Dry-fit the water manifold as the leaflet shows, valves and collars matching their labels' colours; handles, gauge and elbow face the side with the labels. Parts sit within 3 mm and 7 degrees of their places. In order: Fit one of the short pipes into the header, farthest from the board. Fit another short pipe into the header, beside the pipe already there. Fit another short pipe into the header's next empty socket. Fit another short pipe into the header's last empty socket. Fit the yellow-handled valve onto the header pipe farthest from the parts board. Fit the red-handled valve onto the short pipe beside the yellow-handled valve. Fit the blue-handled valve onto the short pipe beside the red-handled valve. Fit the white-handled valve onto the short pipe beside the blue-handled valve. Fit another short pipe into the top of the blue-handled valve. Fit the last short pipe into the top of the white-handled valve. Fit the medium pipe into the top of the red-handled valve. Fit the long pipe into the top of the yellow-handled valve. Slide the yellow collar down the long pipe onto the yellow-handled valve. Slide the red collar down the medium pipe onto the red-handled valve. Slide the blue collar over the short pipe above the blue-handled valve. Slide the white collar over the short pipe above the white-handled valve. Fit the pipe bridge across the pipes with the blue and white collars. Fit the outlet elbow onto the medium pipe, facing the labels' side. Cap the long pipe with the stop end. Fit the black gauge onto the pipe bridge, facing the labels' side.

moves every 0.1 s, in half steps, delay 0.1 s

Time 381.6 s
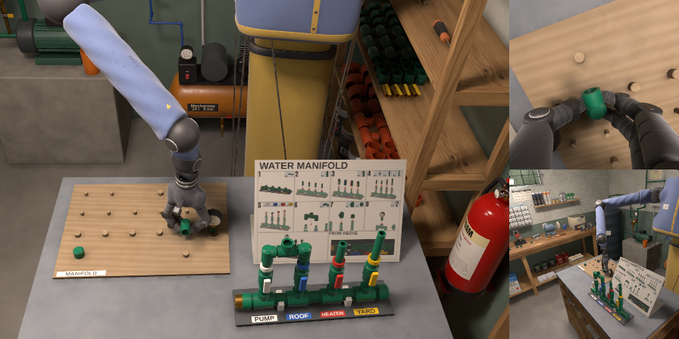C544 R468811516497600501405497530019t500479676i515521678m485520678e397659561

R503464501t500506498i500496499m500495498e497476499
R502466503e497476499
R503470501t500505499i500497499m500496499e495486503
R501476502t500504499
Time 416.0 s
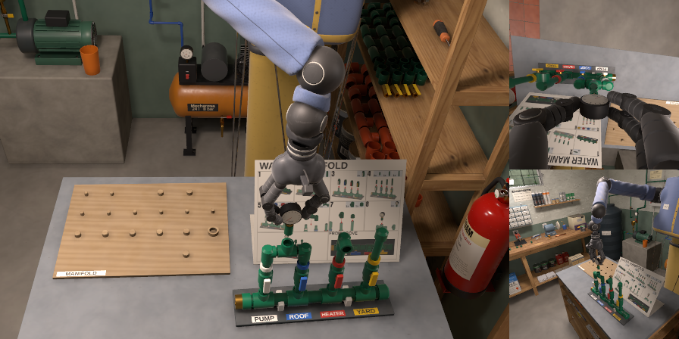C544 R534732459498600500401498488043t500466676i515531678m485532678e463610534

hold
hold
R503504498
R504510492
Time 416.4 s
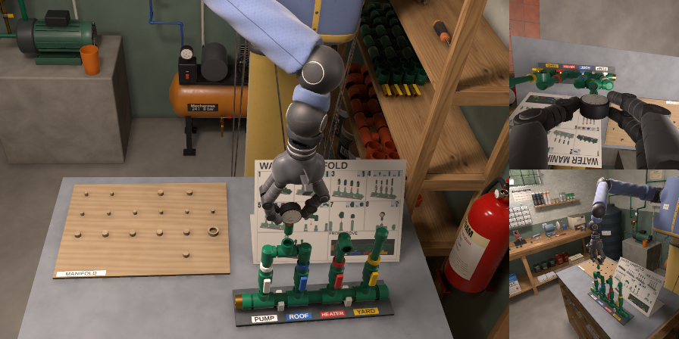C544 R534732459498600500401498488043t500466676i515531678m485532678e463609534

R503514491
R503516493
R503516501
R502514503498498501500
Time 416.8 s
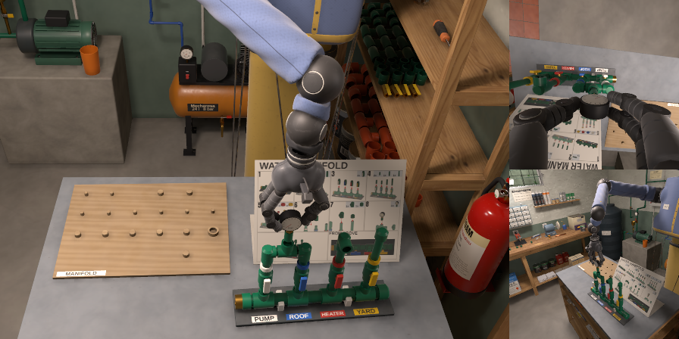C544 R534736457498600500401498488043t500466676i515531678m485532678e465612533

R502512503
R504512502
R504514502
R504516502
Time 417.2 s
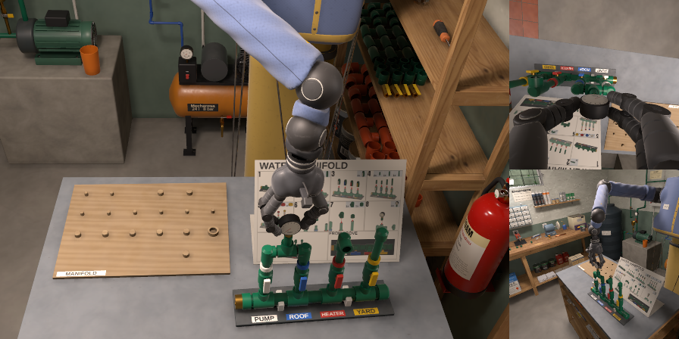C544 R534740457498600500401497487043t500466676i515531678m485532678e465614532

R502514503
R502510503
R502504503
R502502503
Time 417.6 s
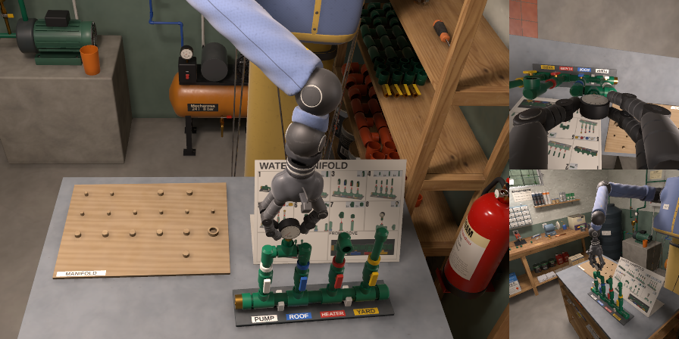C544 R534743457498600500401497487043t500467676i515531678m485532678e465616532

hold
Rt500511497m500489497
Rt500509498i500494499m500492498
Rt500503500i500498500m500497500
R502500503t500499500i500501500m500501500
R502498503t500498500i500502500m500502500
R502494503t500497500i500504500m500503500
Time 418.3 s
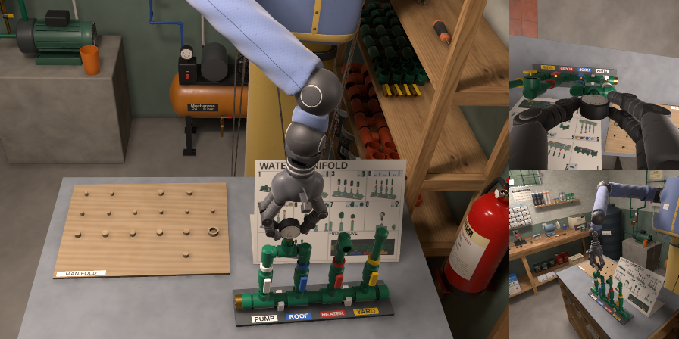C544 R534743457498600500401497487044t500466676i515532678m485533678e465616532

R502486503t500496500i500505500m500504500
R502476503t500488500i500513500m500512500
R502462503t500481500i500520500m500519500
R502448503t500478500i500523500m500522500
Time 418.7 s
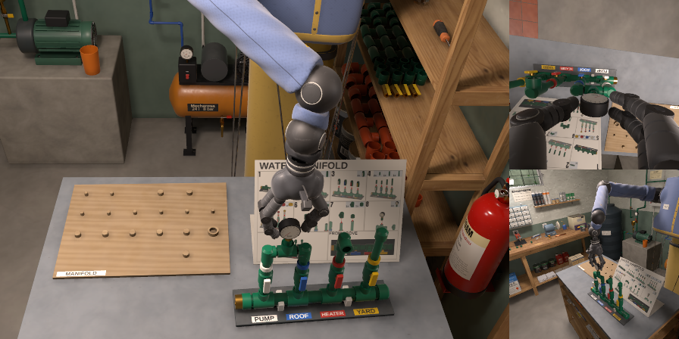C544 R534741457498600500401498487055t500460676i515538678m485538678e465615532

R493440504t500484500
R481444511
R456456520
R431466527
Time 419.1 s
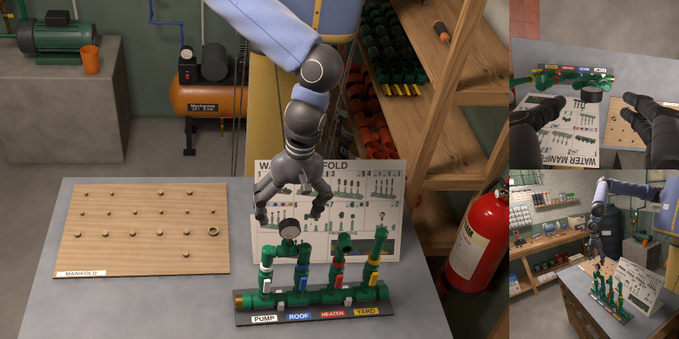C544 R532729458498600499401497487097t500439677i515559678m485559678e462608535

R414480534m500501500
R405488537
R403498539e420494532
R405502537503500501500e426496533
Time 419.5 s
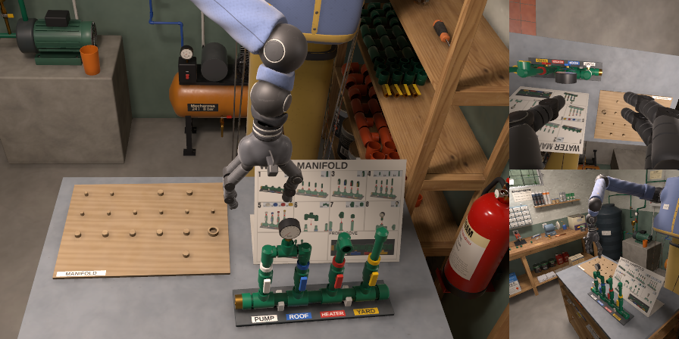C544 R513724465498600499401498487099t500438676i515560678m485560678e443603541

R411500536
R421500534
R439502527
R459500518
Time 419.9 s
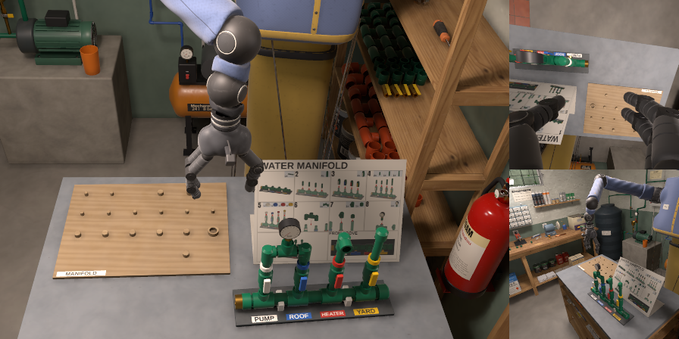C544 R493725472498600500401498487099t500438676i515560678m485560678e426602549

R480498509
hold
hold
hold
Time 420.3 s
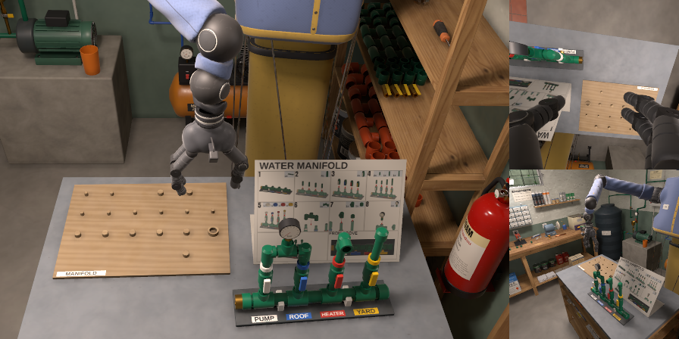C544 R487726474498600500401498487099t500438676i515560678m485560678e422602552

hold
hold
hold
hold
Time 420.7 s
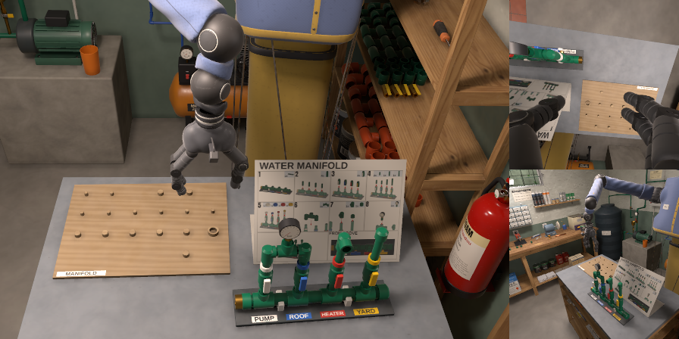C544 R487726474498600500401498487099t500438676i515560678m485560678e422602552

hold
hold
hold
hold
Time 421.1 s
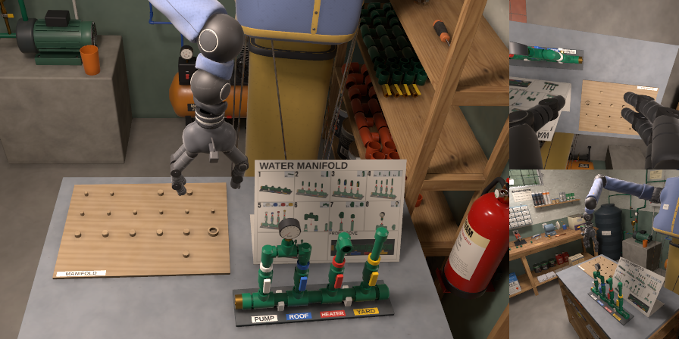C544 R487726474498600500401498487099t500438676i515560678m485560678e422602552

hold
hold
hold
hold
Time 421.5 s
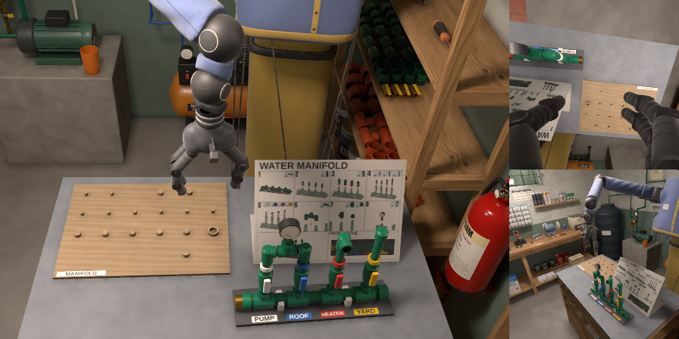C544 R487726474498600500401498487099t500438676i515560678m485560678e422602552

done
